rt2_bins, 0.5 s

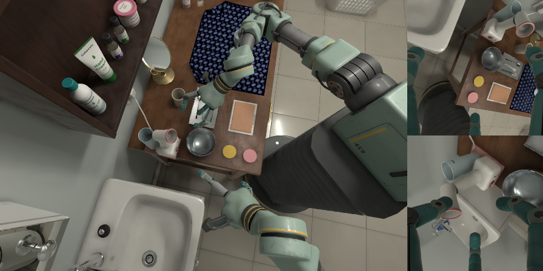R 436 -437 248, 69 -4 -73, -45 76 -47, 68, tips 0 -44 146, 36 21 146, -36 21 146. L 517 -160 342, 17 -49 -86, 16 -84 51, 142, tips 0 82 147, 71 -41 147, -71 -41 147. Camera 547 -180 932, -14 -24 -96, -84 54 -1

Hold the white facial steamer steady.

0 151 109 98 104 85 173 123 128 128 128 128 128 128 128 128 128 145 86 118 92 121 141 0 128 128 128 128 128 128 128 128 128
